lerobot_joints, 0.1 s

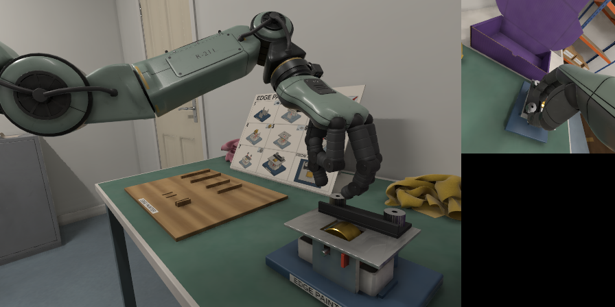R joints 24 52 57 -38 -100 73, 685 -406 120, 1 -1 -100, -29 -96 1, 39, tips 19 27 149, 31 85 150, 8 85 150, -13 48 79. Torso joints 576. Camera 310 -566 251, 68 70 -20, 71 -70 -7
{"j1.pos": 24.3, "j2.pos": 52.1, "j3.pos": 57.3, "j4.pos": -37.6, "j5.pos": -100.2, "j6.pos": 72.9, "grip.pos": 34, "thumb_x.pos": 19.2, "thumb_y.pos": 27.3, "thumb_z.pos": 148.6, "index_x.pos": 30.5, "index_y.pos": 85.0, "index_z.pos": 149.8, "middle_x.pos": 8.1, "middle_y.pos": 85.2, "middle_z.pos": 150.1, "ring_x.pos": -13.4, "ring_y.pos": 48.2, "ring_z.pos": 79.5, "t1.pos": 576.5}

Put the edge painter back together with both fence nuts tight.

{"j1.pos": 23.9, "j2.pos": 47.8, "j3.pos": 68.9, "j4.pos": -39.1, "j5.pos": -102.0, "j6.pos": 72.0, "grip.pos": 44, "thumb_x.pos": 19.2, "thumb_y.pos": 21.5, "thumb_z.pos": 148.6, "index_x.pos": 30.5, "index_y.pos": 90.6, "index_z.pos": 149.8, "middle_x.pos": 8.1, "middle_y.pos": 91.0, "middle_z.pos": 150.1, "ring_x.pos": -13.4, "ring_y.pos": 48.3, "ring_z.pos": 79.6, "t1.pos": 576.4}
